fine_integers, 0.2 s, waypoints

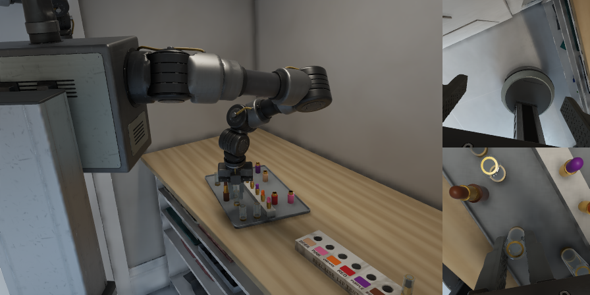R 361 -367 63, 18 1 -98, 7 -100 0, 21. L 578 257 435, 0 0 -100, 0 -100 0, 110. Camera -712 -467 675, 92 12 -38, 11 -99 -5
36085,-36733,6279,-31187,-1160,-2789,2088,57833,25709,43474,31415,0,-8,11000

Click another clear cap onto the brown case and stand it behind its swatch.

37240,-35925,10624,-31092,-2016,-2772,34,57811,25736,43475,31411,14,-5,11000
